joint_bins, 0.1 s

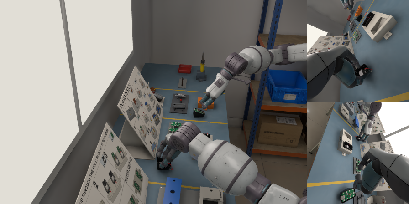R joints 64 59 -48 123 50 -58 -13, 670 -218 914, 37 -21 -90, 50 87 0, 6, tips 24 39 133, 27 78 135, 9 54 93. L joints 65 32 -37 89 65 -62 -63, 835 141 842, 45 4 -89, -12 99 -2, 33, tips 22 -30 153, 30 -83 154, 5 -84 154. Torso joints 461. Base. Camera 709 1095 1660, 15 -86 -49, -99 -17 0

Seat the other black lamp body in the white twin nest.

128 128 128 128 128 128 128 13 128 128 128 128 128 128 128 128 128 130 128 128 129 129 125 129 39 128 128 128 128 128 128 128 128 128 128 128 128 128
